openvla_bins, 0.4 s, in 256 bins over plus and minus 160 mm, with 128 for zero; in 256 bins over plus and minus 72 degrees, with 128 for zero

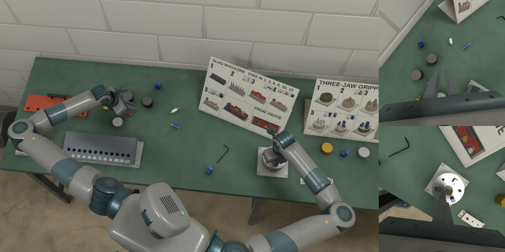R 378 166 1833, 6 42 91, 95 -31 8, 0. L -264 -85 1953, 40 17 90, 53 76 -38, 19. Base. Camera 1846, -5 -42 -91

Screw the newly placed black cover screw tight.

127 132 136 128 128 128 0 128 128 128 128 128 128 38 128 128 128
